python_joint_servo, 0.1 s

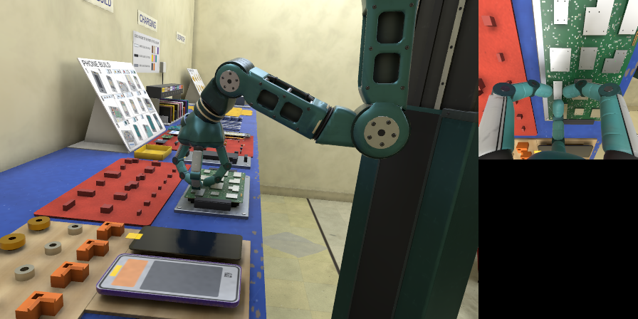R joints 36 -14 125 -12 -73 -162, 292 -179 23, 0 0 -100, -59 81 0, 18, tips 0 -19 137, 15 9 137, -13 8 135. Torso joints 716. Base. Camera 474 457 262, -38 -89 -25, -93 37 9
arm.servo_j([0.624, -0.238, 2.184, -0.208, -1.278, -2.834])
arm.gripper.move(0.018)
arm.move_thumb(0.000, -0.019, 0.137)
arm.move_index(0.015, 0.009, 0.137)
arm.move_middle(-0.013, 0.008, 0.135)
torso.move(0.716)
base.move(0.000, 0.000, 0.000)

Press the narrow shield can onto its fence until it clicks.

arm.servo_j([0.622, -0.238, 2.182, -0.209, -1.277, -2.833])
arm.gripper.move(0.023)
arm.move_thumb(0.000, -0.020, 0.137)
arm.move_index(0.016, 0.010, 0.137)
arm.move_middle(-0.016, 0.010, 0.136)
